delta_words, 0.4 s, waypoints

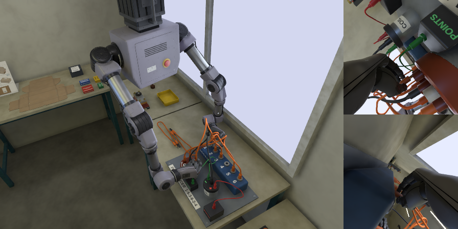R 200 1053 951, -41 1 -91, 91 -3 -41, 8, tips 12 39 124, 22 63 126, 5 60 126, -12 43 55, -28 40 51. L 72 1010 809, 40 3 92, -91 -4 40, 8, tips 15 -34 124, 21 -59 125, 5 -55 126, -12 -43 56, -28 -41 51. Base. Camera 1983, -4 64 77, 100 6 0

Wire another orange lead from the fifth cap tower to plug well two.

R left 3 down 9 away 7 tipaway 1 tipleft 1 close 8t510545470i498476489m500476486r500500500l500500500 L left 1 down 9 away 2 tipaway 0 close 8t501482494i499508497m500510496r500500500l500500500 B500500500
